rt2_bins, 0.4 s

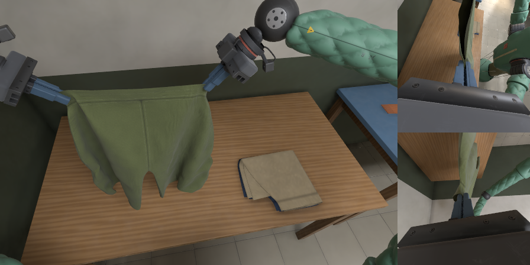R 628 51 550, -1 65 -76, -99 -14 -10, 2. L 630 403 549, -2 -74 -67, -100 1 1, 3. Base. Camera 206 163 913, 59 -13 -79, -17 -98 3

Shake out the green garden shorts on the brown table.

0 120 130 132 128 127 128 255 120 130 132 128 127 128 255 128 128 128
